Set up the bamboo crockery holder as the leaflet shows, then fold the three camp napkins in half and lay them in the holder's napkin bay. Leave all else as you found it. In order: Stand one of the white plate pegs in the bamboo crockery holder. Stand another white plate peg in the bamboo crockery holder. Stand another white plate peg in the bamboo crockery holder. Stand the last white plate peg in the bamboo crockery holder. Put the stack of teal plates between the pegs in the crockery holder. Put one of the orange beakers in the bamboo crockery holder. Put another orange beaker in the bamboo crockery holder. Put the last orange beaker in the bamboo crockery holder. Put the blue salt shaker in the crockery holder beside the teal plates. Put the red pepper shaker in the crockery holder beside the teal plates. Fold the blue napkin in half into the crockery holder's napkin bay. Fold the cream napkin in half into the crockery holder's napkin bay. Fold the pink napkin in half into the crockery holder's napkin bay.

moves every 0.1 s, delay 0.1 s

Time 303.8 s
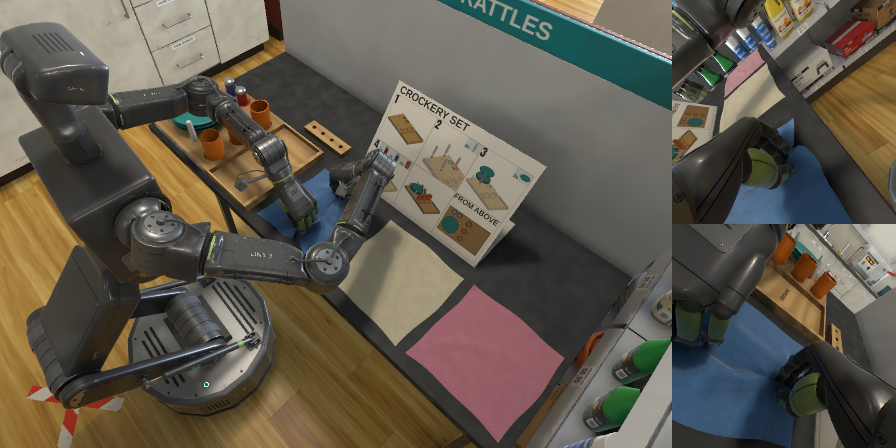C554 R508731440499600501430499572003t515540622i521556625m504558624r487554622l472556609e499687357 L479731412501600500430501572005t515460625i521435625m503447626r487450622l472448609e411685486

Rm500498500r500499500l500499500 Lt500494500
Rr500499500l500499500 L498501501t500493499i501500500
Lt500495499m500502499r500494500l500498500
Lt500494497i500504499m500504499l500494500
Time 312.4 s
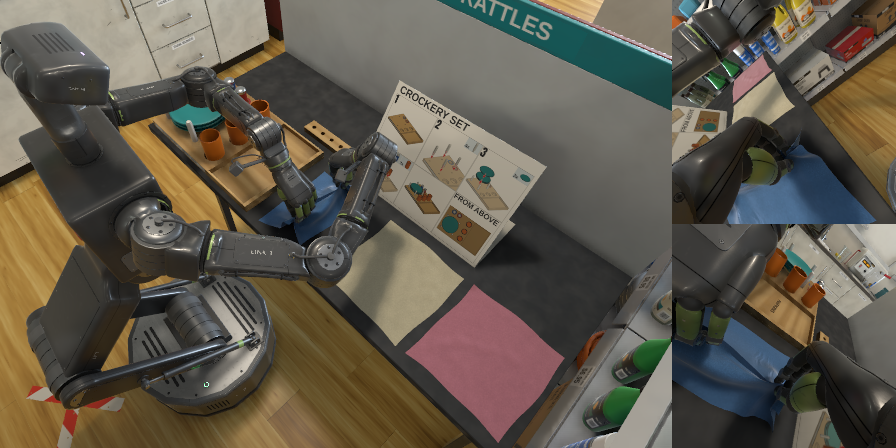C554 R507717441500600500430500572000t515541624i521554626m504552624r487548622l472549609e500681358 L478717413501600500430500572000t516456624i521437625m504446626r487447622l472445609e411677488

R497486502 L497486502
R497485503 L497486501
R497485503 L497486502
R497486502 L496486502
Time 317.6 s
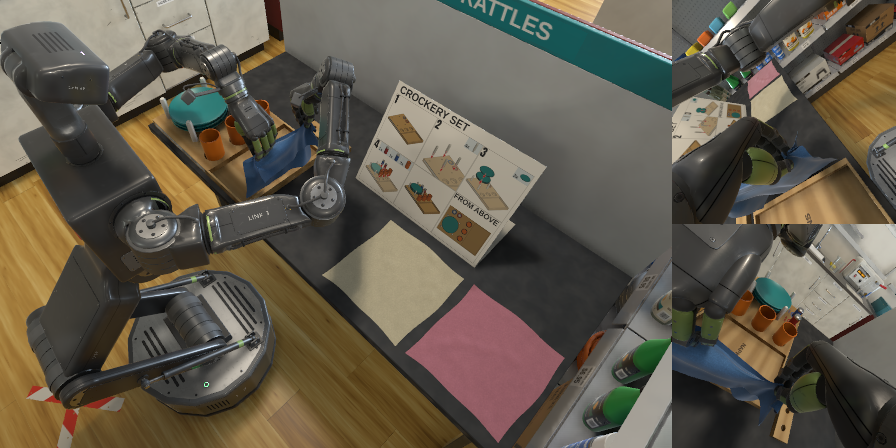C554 R481690470500600500430500571000t515541624i521554626m504552624r487548622l472549609e496668386 L452691441501600500430501571000t516456624i521437625m504446626r487447622l472445609e385667510

R488504511 L488504511
R490508508e497502508 L490508508500500501500
R493511506e498504504 L492511505
R496512503e499506502 L496513502
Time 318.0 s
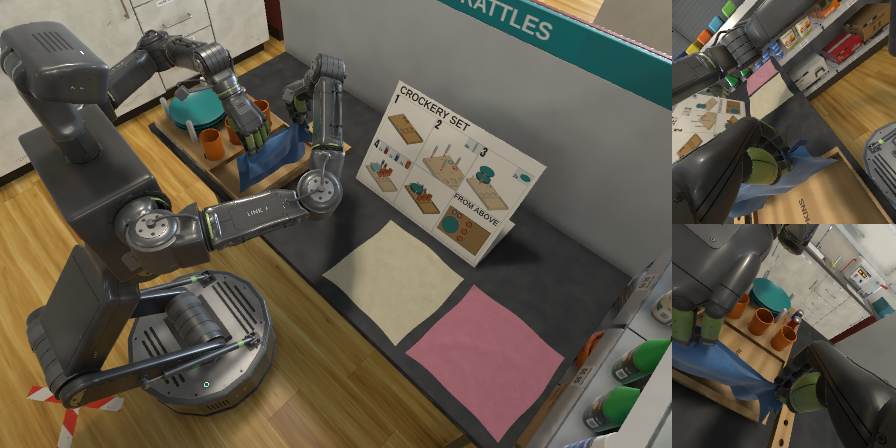C554 R476693474500600500430500571000t515541624i521554626m504552624r487548622l472549609e495669389 L448693445500600500430500571000t516456624i521437625m504446626r487447622l472445609e379669513

R498513500e500507500 L498513501
R499510499 L499510500
R500509499 L499508499
R500505500 L499506499
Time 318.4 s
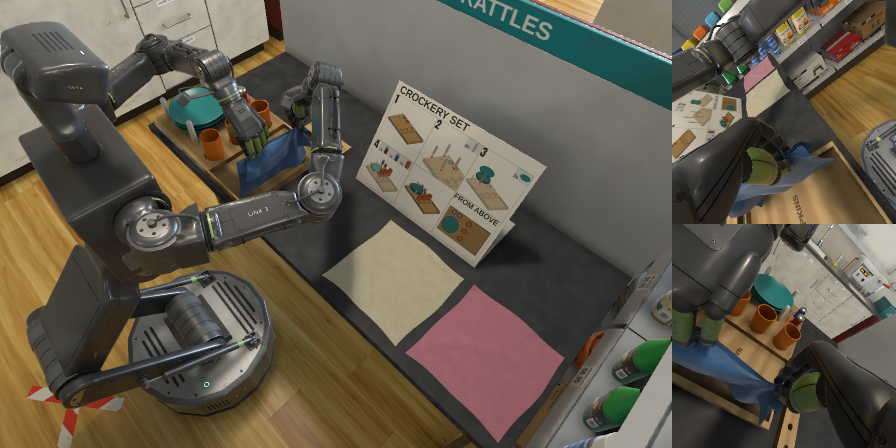C554 R476698475500600500430500571000t515541624i521554626m504552624r487548622l472549609e495672388 L447699446500600500430500571000t516456624i521437625m504446626r487447622l472445609e378672513

R499503500 L499504499
R499501499 L499502499
hold
hold
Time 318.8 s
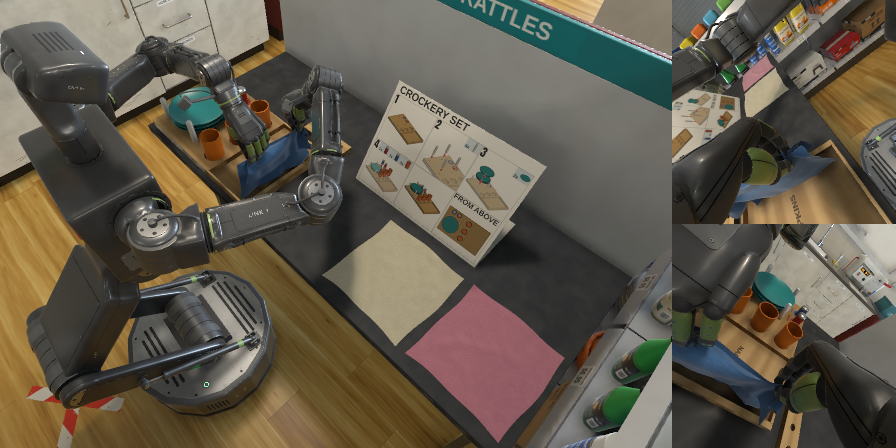C554 R476700475500600500430500571000t515541624i521554626m504552624r487548622l472549609e495672388 L447700446500600500430500571000t516456624i521437625m504446626r487447622l472445609e378673513

R499499500
hold
L499499500
R499500500 L499500500
R499501500 L498501500
R498503500 L498503501
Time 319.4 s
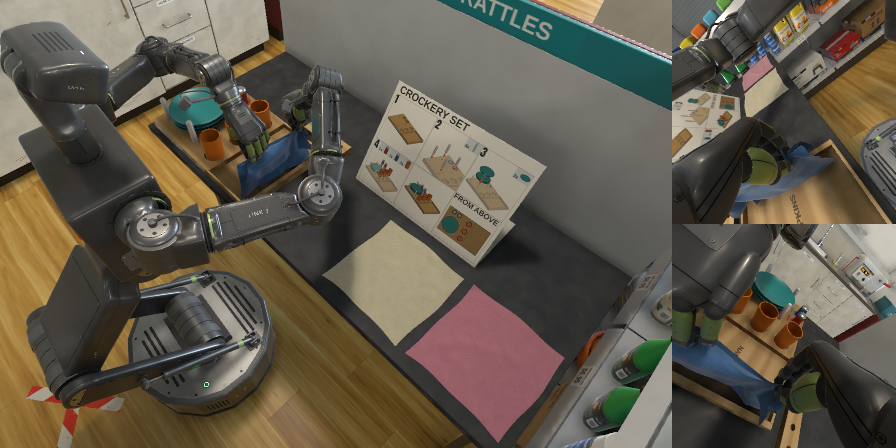C554 R476700475500600500430500571000t515541624i521554626m504552624r487548622l472549609e495673389 L447701446500600500430500571000t516456624i521437625m504446626r487447622l472445609e377673513

R497504501 L497504501
R496506502500499500500 L496506502
R496507502 L496507502500499500500
R496507502 L496507502
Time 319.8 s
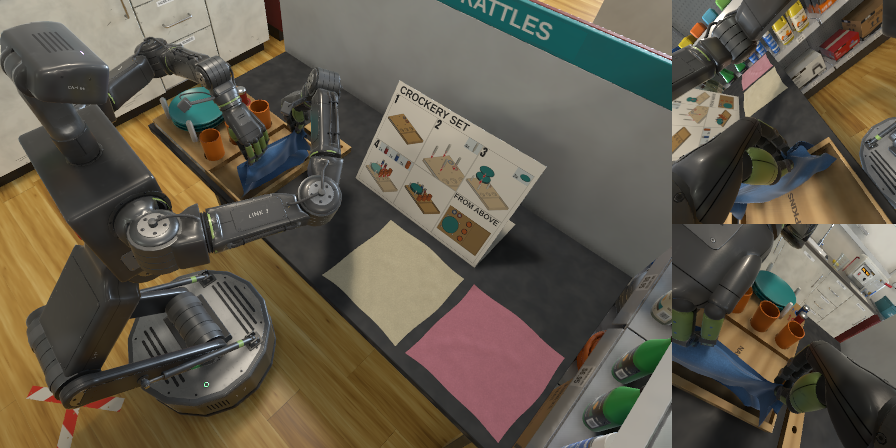C554 R474702476500600500429500570000t515541624i521554626m504552624r487548622l472549609e494674389 L446703447500600500429500571000t516456624i521437625m504446626r487447622l472445609e375675514

R496506502 L496506502
R496506502 L496506503
R496506503 L496506503
R495506503 L495506503
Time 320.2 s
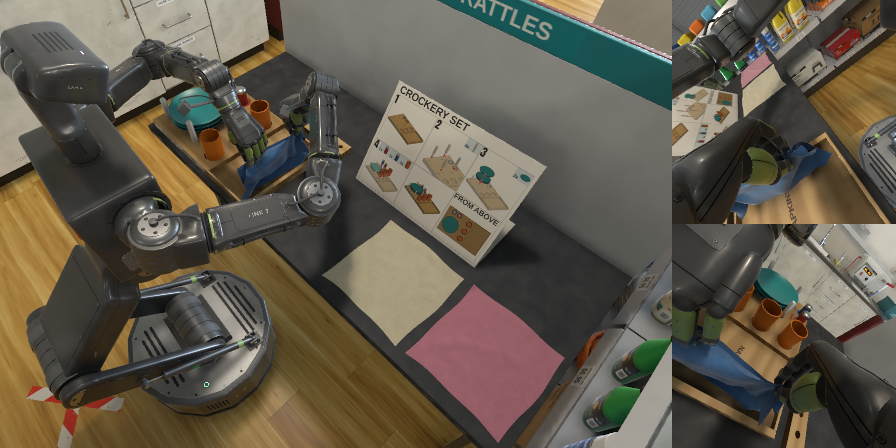C554 R473706477500600500429500570000t515541624i521554626m504552624r487548622l472549609e493676390 L444706449500600500429500570000t516456624i521437625m504446626r487447622l472445609e372677514

R495505503 L495505503
R495505503 L495505503500500499500
R496505503 L495505503
R496506504 L495506504
